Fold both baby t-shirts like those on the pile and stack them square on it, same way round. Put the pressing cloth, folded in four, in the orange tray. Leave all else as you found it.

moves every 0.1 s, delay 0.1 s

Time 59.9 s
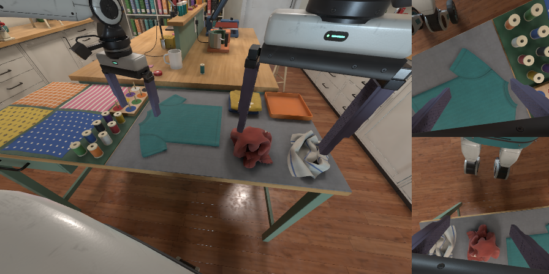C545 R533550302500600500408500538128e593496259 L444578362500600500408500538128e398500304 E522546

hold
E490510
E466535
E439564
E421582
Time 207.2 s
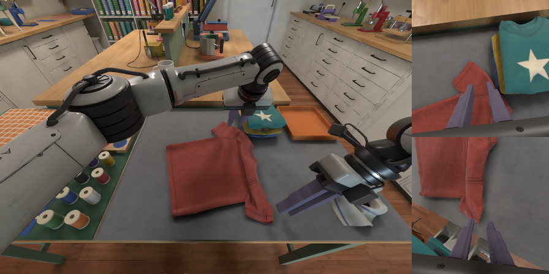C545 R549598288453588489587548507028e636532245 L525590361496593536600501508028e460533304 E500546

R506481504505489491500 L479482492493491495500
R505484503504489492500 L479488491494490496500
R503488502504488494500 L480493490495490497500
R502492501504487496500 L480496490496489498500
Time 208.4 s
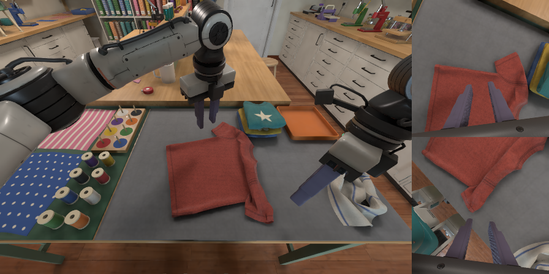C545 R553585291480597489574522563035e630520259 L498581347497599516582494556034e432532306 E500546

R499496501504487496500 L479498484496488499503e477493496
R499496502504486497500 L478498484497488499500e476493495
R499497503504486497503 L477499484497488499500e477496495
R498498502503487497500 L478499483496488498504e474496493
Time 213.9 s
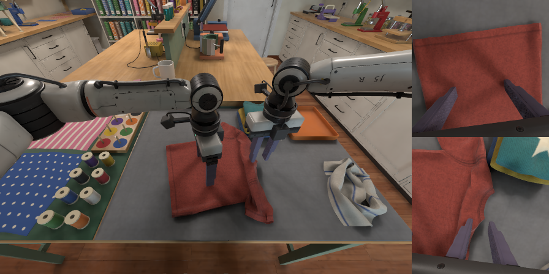C545 R542602328500600500599500514034e603516290 L499607322499600500474500596101e426537305 E500546

R499510501 L500503500
R500511500500501500500 L500502500501500499500
R500511500 L500502500
L500501500500500500500
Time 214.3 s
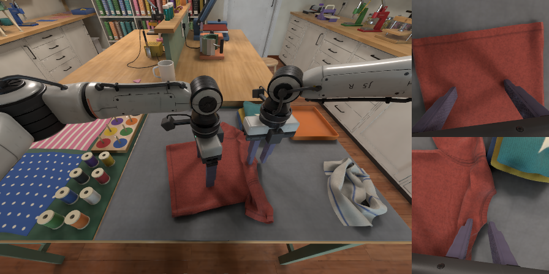C545 R541607329500600500599500511034e602518291 L499608322500600501474500597101e426538305 E500546

R500502500
hold
hold
L500501500
R500501500
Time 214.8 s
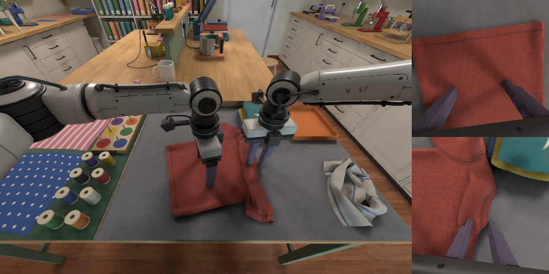C545 R541608329500600500599500511034e602518292 L499608322500600500474500597101e426538305 E500546

L500502500
R500501500
R500502500 L500502500
L500502500
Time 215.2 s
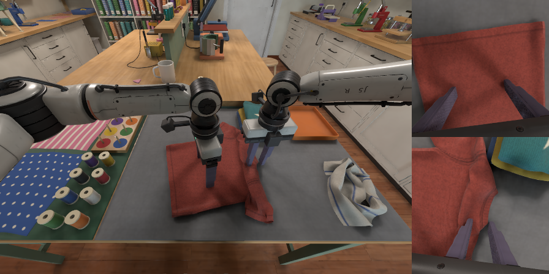C545 R541608329500600500599500511034e602518292 L499609322500600500474500597101e426538305 E500546

L500503500
hold
hold
R500502500
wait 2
R500502500500500500496 L500502500
R499502500
R498501500500500500492 L500503500
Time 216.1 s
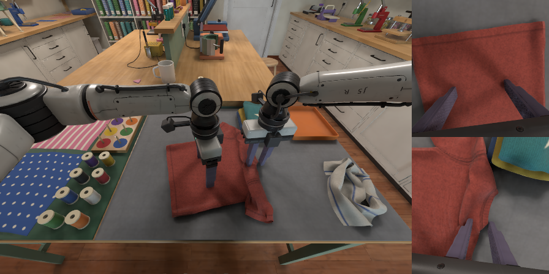C545 R541609329500600500599500511034e602518292 L499609322500600500474500597101e426539305 E500546

R497501500
R498502500500500500495
R498502500
R498501500500500500496
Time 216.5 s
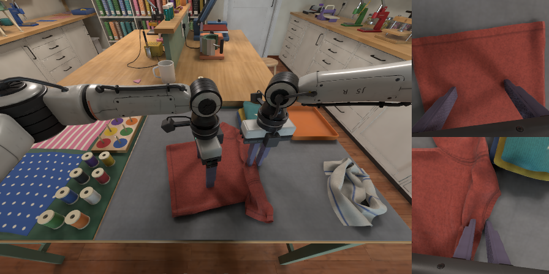C545 R540609329500600500599500511021e602518292 L499609322500600500474500597101e426539305 E500546

R497502500
R498502500500500500496 L500502500
R498502500
R497502500500500500494 L500503500
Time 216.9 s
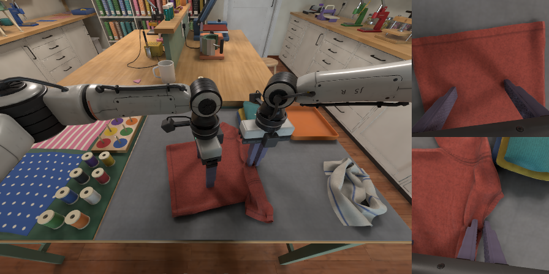C545 R539609328500600500599500511013e601518292 L499609322500600500474500597101e426539305 E500546

R495502500500500500494
R496502500
hold
hold
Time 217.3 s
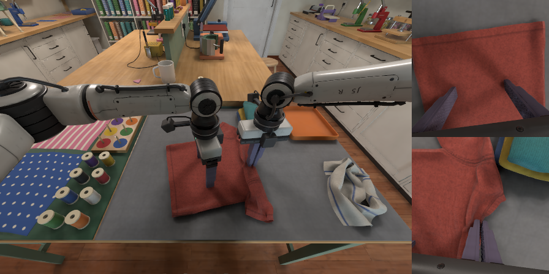C545 R538609328500600500599500511005e600518293 L499609322500600500474500597101e426539305 E500546

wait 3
R500498500
R501496500
R503493500500500500495
R505492500
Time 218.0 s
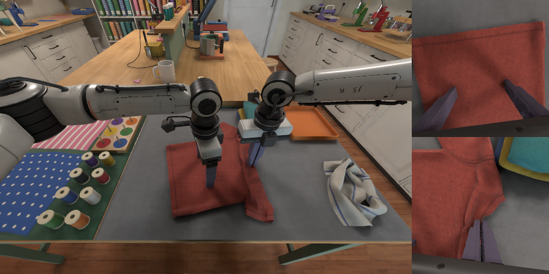C545 R538608328500600500599500511004e601517292 L499609322500600500474500597101e426539305 E500546

R506494501500499502500
R506498501500499503500
R506500500500500504500
R506501500499500505500
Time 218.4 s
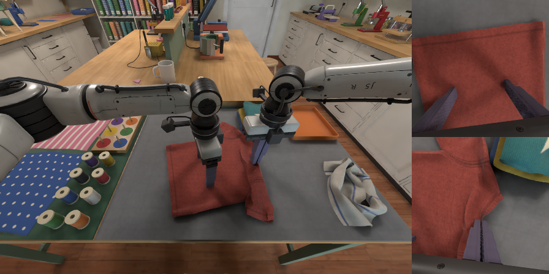C545 R541605328497600500599503512003e605518290 L499609322500600500474500597101e426539305 E500546

R507501500499500505500
R507500500500500504500
R507500500500500504500
R507500500500500505500
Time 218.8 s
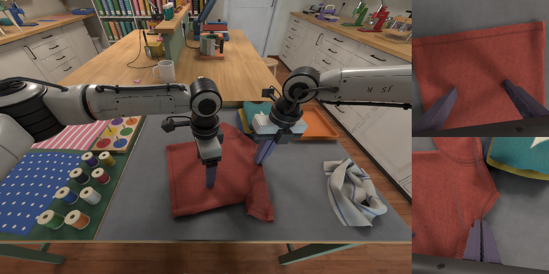C545 R544605328490599500599510512003e610520286 L499609322500600500474500597101e426539305 E500546

R508501500500500505500
R508501500500500505500
R508500500500500505500
R509500500500500504500
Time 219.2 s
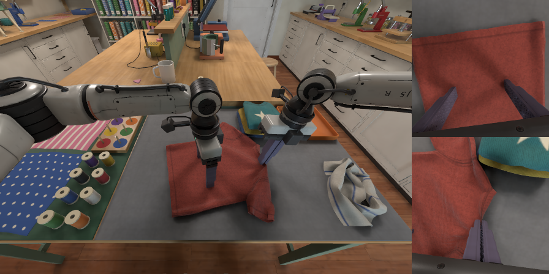C545 R547606328482598500598518512003e616523281 L499609322500600500474500597101e426539305 E500546

R509501500500500504500
R509501500500500504500
R508501500499500504500
R506500500
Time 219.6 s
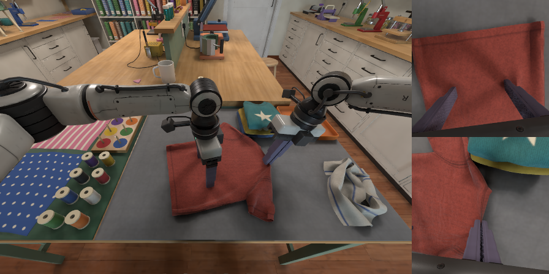C545 R551606328476597500596524512003e620525277 L499609322500600500474500597101e426539305 E500546

R503500500500500501500
hold
R501501501
hold
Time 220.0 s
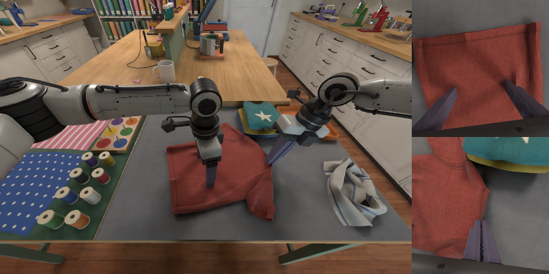C545 R552606328474597499596526512003e621526276 L499609322500600500474500596101e426539305 E500546

hold
R501500500
R501500500500500500510
R501500500500500500507
R501500500500500500515
hold
R502500501500501500523
